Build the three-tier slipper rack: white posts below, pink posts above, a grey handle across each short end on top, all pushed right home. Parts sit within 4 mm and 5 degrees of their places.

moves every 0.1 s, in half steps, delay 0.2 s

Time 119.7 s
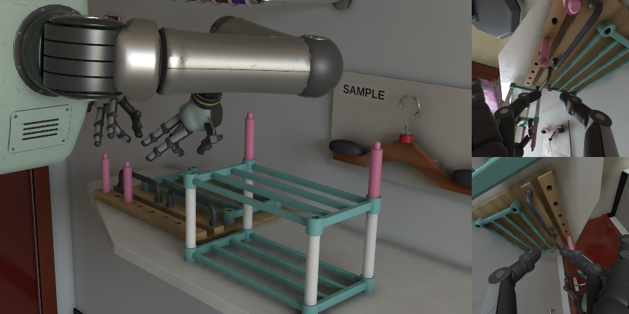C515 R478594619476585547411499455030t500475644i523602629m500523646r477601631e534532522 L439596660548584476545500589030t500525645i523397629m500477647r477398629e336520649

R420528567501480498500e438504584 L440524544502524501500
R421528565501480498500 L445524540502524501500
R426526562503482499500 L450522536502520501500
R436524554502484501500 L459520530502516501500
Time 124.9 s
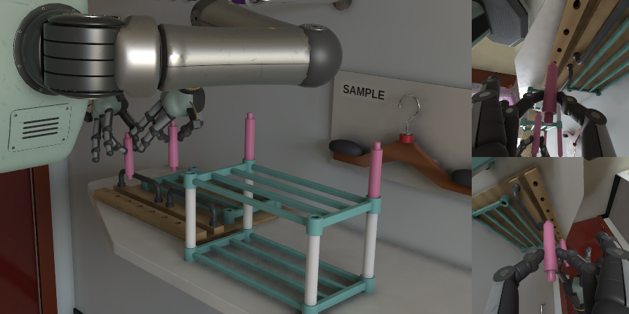C515 R474581608476584548411500455014t500483643i523579645m500514645r477584643e538526514 L443597640543585470558499582013t500516644i523415642m500485646r477422645e340520650

R558460419498514499500e517472408 L539468437500490500500
R563472415500514500500e511462388 L539468437500490500500
R564484413500514500500e506472382 L539468437500490500500
R564492410499514502500e497496384 L539468437498492499500
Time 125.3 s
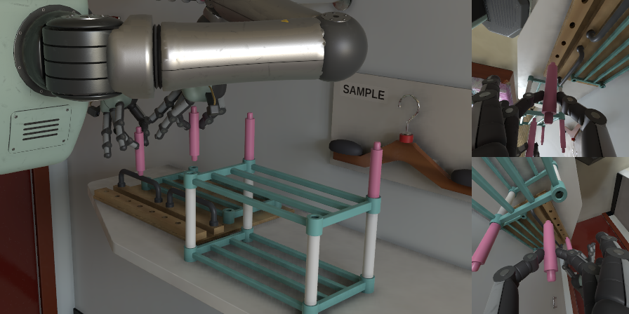C515 R488572591481585550407500464014t500483643i523579645m500514645r477584643e542519492 L452591627545585473551500586013t500516644i523415642m500485646r477422645e347517653

R564496410499512502500e489506382 L539468437498492499500
R566498410500514500500 L539468437500490500500
R565496411500514500500 L538468439500490500500
R563496412498514499500 L538468439500490500500
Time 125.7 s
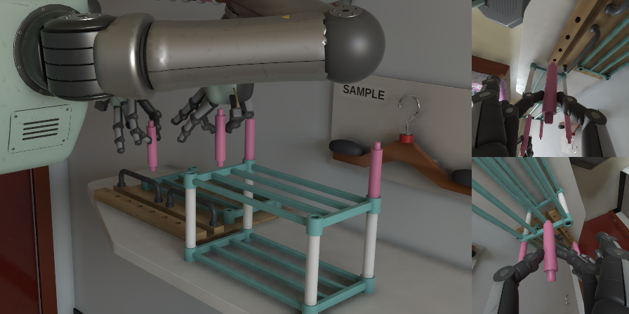C515 R500570575485585551404499473014t500483643i523579645m500514645r477584643e541519471 L460585616547585475546500589013t500516644i523415642m500485646r477422645e355514654

R561498414498514499500 L538468439500490500500
R563496415500514500500 L538468439498490499500e578460494
R565496411500514500500 L538468439498490499500
R565496411500514500500 L535468439501492498500
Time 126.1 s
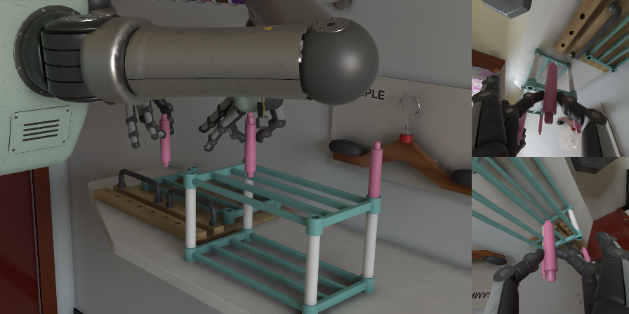C515 R517570554492585552401500485014t500483643i523579645m500514645r477584643e531521441 L469578602549585480538500592013t500516644i523415642m500485646r477422645e374505655

R561496414500512500500 L532472444501492498500
R559496417498512499500 L531476449500492500500
R554496425498512499500 L527482455500492500500
R544502440500510500500 L520492465500494500500
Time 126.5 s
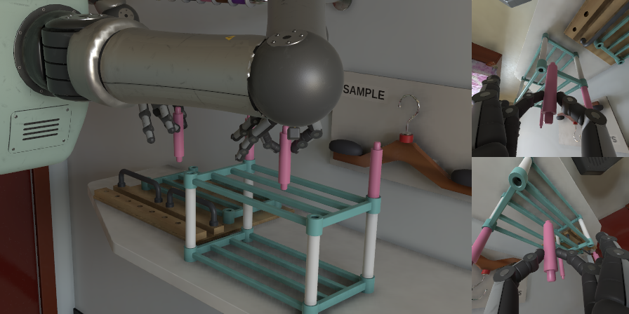C515 R532569535496585553400499495014t500483643i523579645m500514645r477584643e518523424 L478571589551585484532499595013t500516644i523415642m500485646r477422645e391497651

R529512459500508500500 L511506479
R514516478 L504514491498498499500
R502508494498502499500
L496500499
